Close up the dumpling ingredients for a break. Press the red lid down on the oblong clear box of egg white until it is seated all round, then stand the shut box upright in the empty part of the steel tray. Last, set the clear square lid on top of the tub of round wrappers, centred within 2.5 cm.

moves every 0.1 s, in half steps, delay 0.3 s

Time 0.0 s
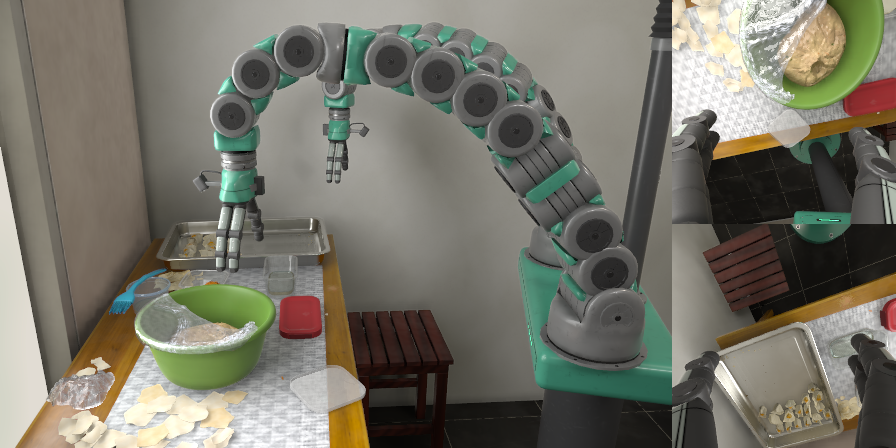C519 R504599648500600500478500402126t500425646i512574647m488574647e560512623 L462595490500600500522500597126t500575645i512426647m488426647e524514490

hold
R498504492500504500500t500505500i500495500m500495500
R495510476500510500500
R488522457500516502500t500502500i500499500m500499500
R483532437500524502500t500506502i500496501m500496501
R482538423500530500500t500501500i500499500m500499500
R480542415500534500500t500504501i500496501m500496501
R477544413500536502500t500509502i500492502m500492502
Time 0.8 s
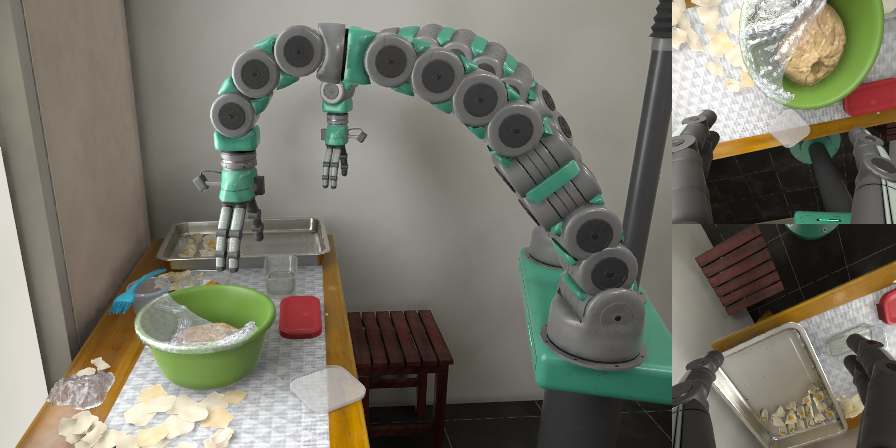C519 R502602641499600500469500405123t500429646i512570647m488570647e559513619 L462595490500600500522500597126t500575645i512426647m488426647e524514490

R477544411500536502500t500498499i500501499m500501499
R479544413500534502500
R477544413500534502500
R477544413500536502500
R477544413500536502500
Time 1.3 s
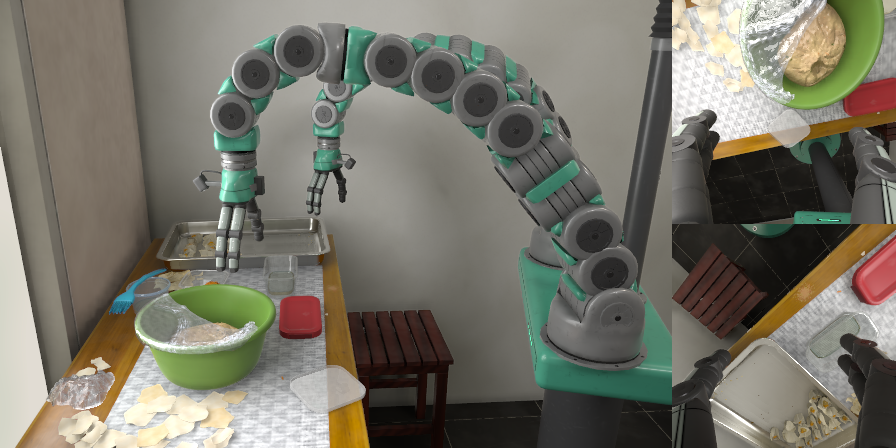C519 R496614618499600501440500420113t500434647i512565648m488565648e554519603 L462595490500600500522500597126t500575645i512426647m488426647e524514490

R477546411500534500500
R479546413500534500500
R479544413500534502500
R477542413500536502500
R477544411500536502500
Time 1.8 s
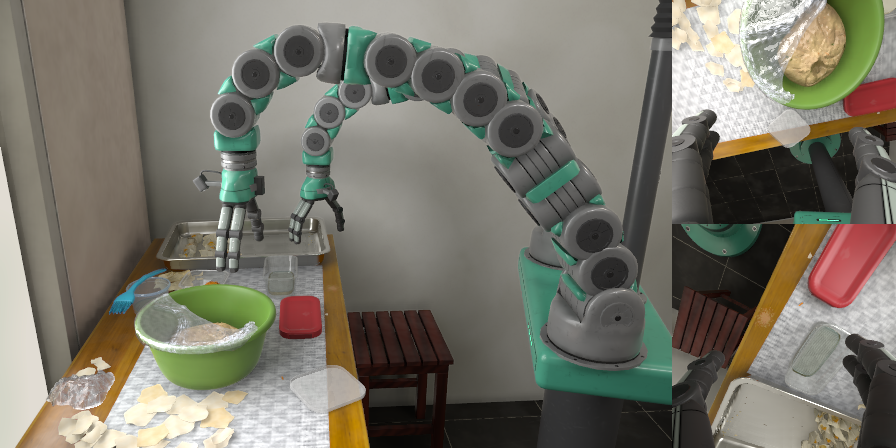C519 R490626594499600503417501444120t500431646i512568647m488568647e548528587 L462595490500600500522500597126t500575645i512426647m488426647e524514490

R477546413500534502500
R478544417500534500500
R480540421500532500500
R483534435500526502500
R486522453500520502500
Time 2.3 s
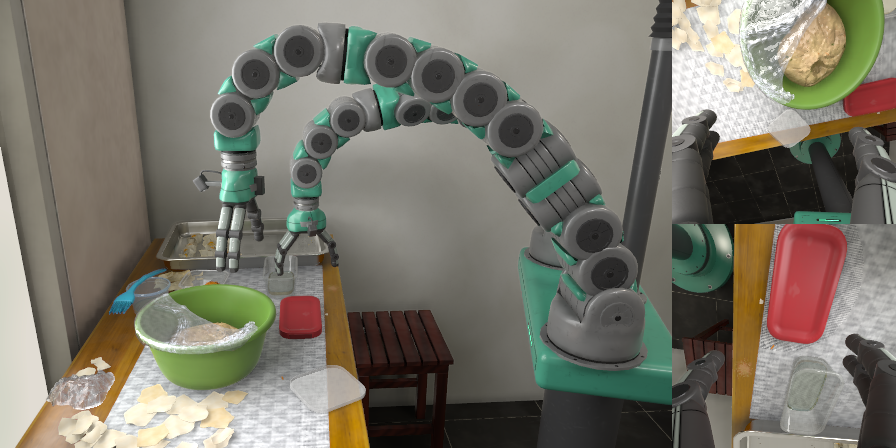C519 R484638570499600504403500474120t500431646i512568647m488568647e542540574 L462595490500600500522500597126t500575645i512426647m488426647e524514490

R493514474500512502500
R497506488
hold
R500500500498500500500
hold
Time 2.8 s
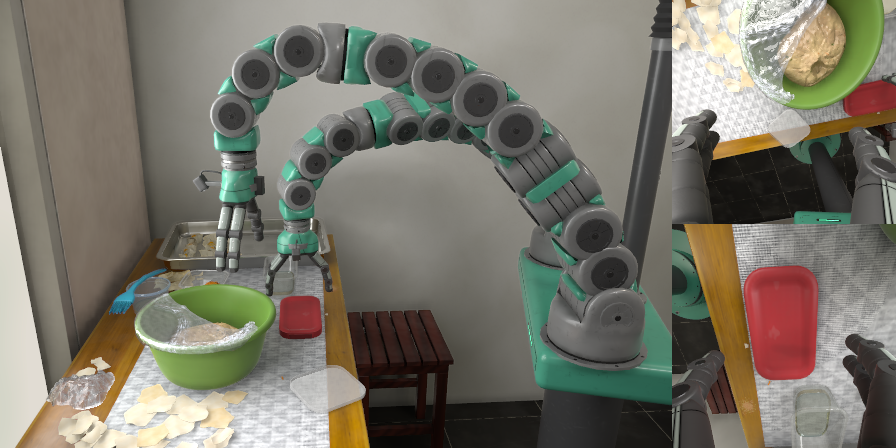C519 R481645557500600505400500493120t500431646i512568647m488568647e536549568 L462595490500600500522500597126t500575645i512426647m488426647e524514490

Rt500501500i500499500m500499500
R500508500t500506500i500495500m500495500
R500520500t500505500i500495500m500495500
R500534500t500504500i500495500m500495500e496526502
R500548500502500500500t500502500i500495500m500495500
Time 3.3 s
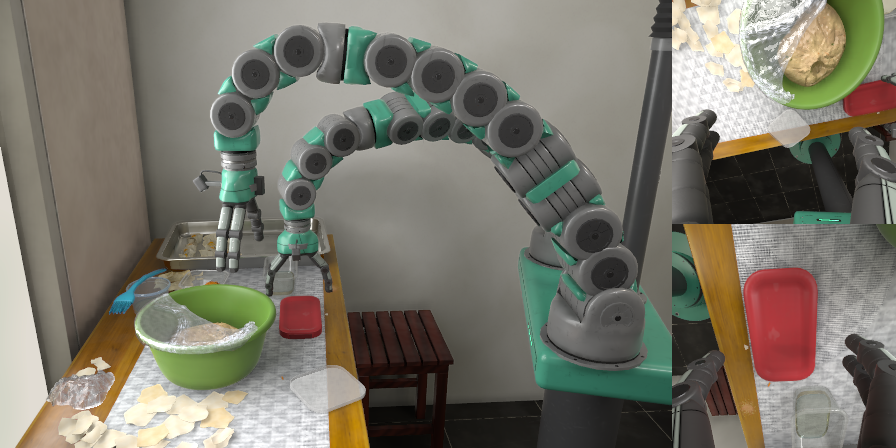C519 R481645556500600505400500493119t500431646i512567647m488567647e537549568 L462595490500600500522500597126t500575645i512426647m488426647e524514490

R500552498t500502500i500495500m500495500
R502546498t500502500i500495500m500495500
R502538500t500503500i500495500m500495500
R502528500t500503500i500495500m500495500
R500516500t500503500i500495500m500495500
